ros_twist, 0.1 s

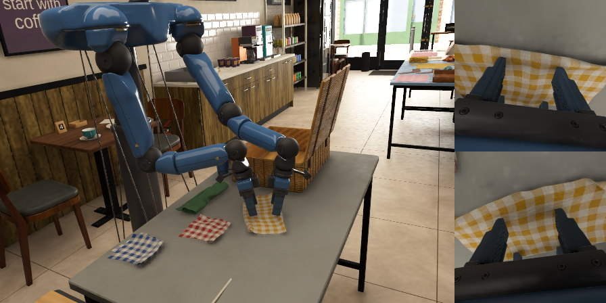R 487 -68 828, 19 9 -98, -43 90 0, 68. L 561 -33 828, -18 -9 -98, 43 -90 0, 67. Base. Camera 996 -1052 1451, -49 80 -34, 87 49 -7

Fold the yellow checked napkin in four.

right_twist: {linear: {x: -0.006, y: 0.000, z: -0.024}, angular: {x: 0.00, y: 0.00, z: 0.00}}
right_gripper: {position: 0.068}
left_twist: {linear: {x: 0.003, y: -0.004, z: -0.030}, angular: {x: 0.00, y: 0.00, z: 0.00}}
left_gripper: {position: 0.067}
cmd_vel: {linear: {x: 0.000, y: 0.000}, angular: {z: 0.00}}
